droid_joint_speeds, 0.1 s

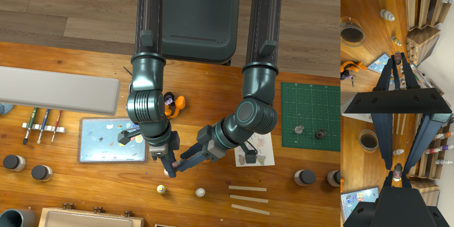R joints -6 209 209 15 -65 -93, 961 -23 144, 40 28 -87, 91 2 42, 23. L joints -2 191 217 36 -68 -112, 945 4 172, 36 -55 -75, 85 -13 50, 27. Torso joints 613. Camera 1051 -17 955, -28 -4 -96, -12 99 0

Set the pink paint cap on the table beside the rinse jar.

[0.00, 0.000, 0.000, 0.00, 0.00, 0.00, 1.00, 0.00, 0.000, 0.000, 0.00, 0.00, 0.00, 1.00, 0.000]
